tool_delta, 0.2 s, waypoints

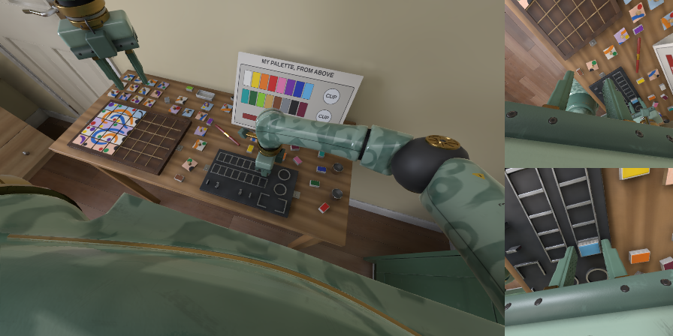R 48 552 294, 1 100 1, 31 -1 95, 37. L -284 287 384, 0 100 -1, 93 0 37, 44. Base. Camera 584, 0 88 47, 100 0 0

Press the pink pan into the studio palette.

R500501498500500501500 L500500500 B500500500
